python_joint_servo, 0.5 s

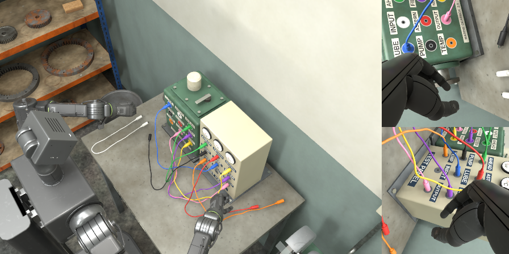R joints 5 68 -15 119 58 -31 -57, 525 -302 159, 77 -22 -60, 27 96 0, 9, tips 13 24 105, 13 54 105, 6 37 62, -8 34 56, -18 33 50. L joints -4 67 -11 135 19 -56 -7, 470 317 156, 53 51 -67, -69 72 0, 9, tips 12 -24 104, 13 -55 105, 5 -36 62, -8 -34 56, -18 -33 50. Torso joints 791. Base. Camera 73 -689 1464, 35 47 -81, 80 -60 -1
right.servo_j([0.083, 1.179, -0.259, 2.072, 1.013, -0.546, -0.990])
right.gripper.move(0.009)
right.move_thumb(0.013, 0.024, 0.105)
right.move_index(0.013, 0.054, 0.105)
right.move_middle(0.006, 0.037, 0.062)
right.move_ring(-0.008, 0.034, 0.056)
right.move_little(-0.018, 0.033, 0.050)
left.servo_j([-0.067, 1.166, -0.194, 2.355, 0.337, -0.985, -0.115])
left.gripper.move(0.009)
left.move_thumb(0.012, -0.024, 0.104)
left.move_index(0.013, -0.055, 0.105)
left.move_middle(0.005, -0.036, 0.062)
left.move_ring(-0.008, -0.034, 0.056)
left.move_little(-0.018, -0.033, 0.050)
torso.move(0.791)
base.move(0.000, 0.000, 0.000)

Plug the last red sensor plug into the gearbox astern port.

right.servo_j([0.414, 0.885, -0.561, 1.536, 1.229, -0.458, -1.458])
right.move_index(0.012, 0.055, 0.105)
right.move_middle(0.006, 0.036, 0.062)
right.move_ring(-0.008, 0.034, 0.055)
left.servo_j([-0.070, 1.165, -0.192, 2.358, 0.334, -0.987, -0.113])
left.move_index(0.012, -0.055, 0.105)
